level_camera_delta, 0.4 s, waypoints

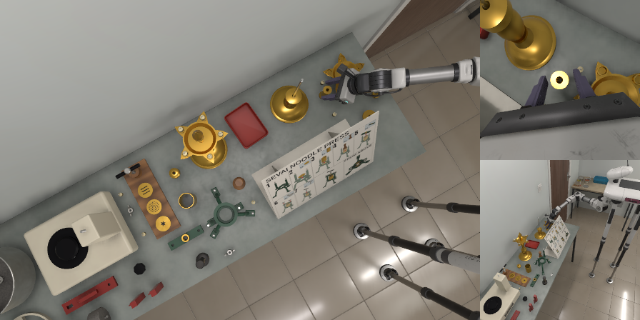R 317 1211 384, -52 84 13, 28 2 96, 50. Base. Camera 2056, 0 99 10, 100 0 0

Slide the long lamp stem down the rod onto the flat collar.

R500500500500500500469 B500500500
